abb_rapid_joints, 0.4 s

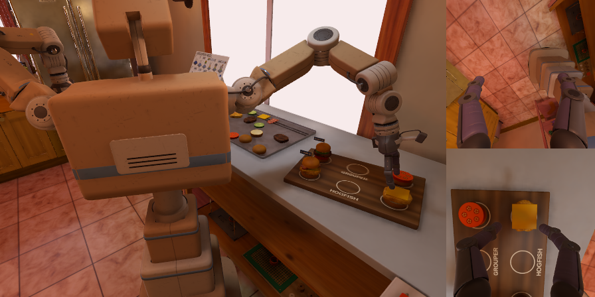R joints 147 59 57 103 51 8 -42, -162 -696 101, -24 -24 -94, -69 72 0, 66, tips 0 -42 146, 0 41 146. L joints -23 136 37 115 -73 39 -125, 329 369 210, 0 0 -100, 0 -100 0, 126, tips 0 75 146, 0 -74 147. Torso joints 481. Base. Camera -713 -129 572, 87 -9 -49, -13 -99 -5
T_ROB_R: MoveAbsJ [147.4,58.8,56.6,103.1,51.1,7.6,-42.0], vmax, fine, tool0;
T_ROB_R: g_MoveTo 66.0;
T_ROB_R: Set_thumb [0.0,-41.6,145.9];
T_ROB_R: Set_index [0.0,41.0,146.5];
T_ROB_L: MoveAbsJ [-22.8,136.3,37.5,114.6,-73.5,38.5,-124.7], vmax, fine, tool0;
T_ROB_L: g_MoveTo 126.1;
T_ROB_L: Set_thumb [0.0,74.5,146.0];
T_ROB_L: Set_index [0.0,-74.1,146.5];
Set_torso [480.5];
Set_base [0.0,0.0,0.0];

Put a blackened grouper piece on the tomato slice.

T_ROB_R: MoveAbsJ [135.3,40.2,69.5,117.1,47.2,13.0,-33.4], vmax, fine, tool0;
T_ROB_R: g_MoveTo 67.7;
T_ROB_R: Set_thumb [0.0,-42.3,145.9];
T_ROB_R: Set_index [0.0,42.1,146.4];
T_ROB_L: MoveAbsJ [-22.7,136.2,37.5,114.8,-73.5,38.6,-124.5], vmax, fine, tool0;
